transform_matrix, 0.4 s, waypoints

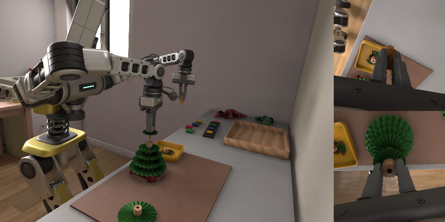R 439 -83 202, 0 0 -100, 0 -100 0, 23. L 478 267 259, 0 0 -100, 100 9 0, 9. Base. Camera 688 -790 471, -25 93 -26, 96 28 7
right matrix: 1.000 0.001 -0.002 0.439 0.001 -1.000 -0.002 -0.083 -0.002 0.002 -1.000 0.202; gripper: 0.023
left matrix: -0.089 0.996 -0.001 0.478 0.996 0.089 -0.002 0.267 -0.002 -0.001 -1.000 0.259; gripper: 0.009
base: 0.000 0.000 0.000

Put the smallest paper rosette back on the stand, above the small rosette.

right matrix: 1.000 0.000 0.000 0.439 0.000 -1.000 0.000 -0.083 0.000 0.000 -1.000 0.196; gripper: 0.020
left gripper: 0.008
